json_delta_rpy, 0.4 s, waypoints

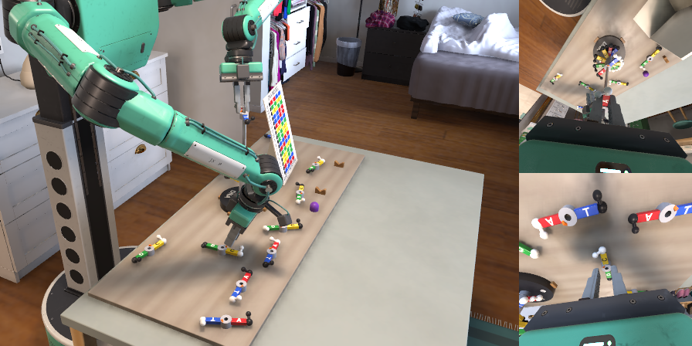R 597 -232 65, -38 -2 -92, 5 -100 0, 21. L 499 19 297, 21 -31 -93, 82 58 -1, 11. Base. Camera 1040 -1094 770, -35 81 -48, 91 41 3

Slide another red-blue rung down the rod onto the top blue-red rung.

{"right": {"position": {"x": 0.1, "y": -0.4, "z": 0.0}}, "left": {"position": {"x": 0.0, "y": -0.1, "z": -87.7}, "rotation": {"roll": 0.0, "pitch": -0.1, "yaw": 0.0}, "grip": 0.00}}
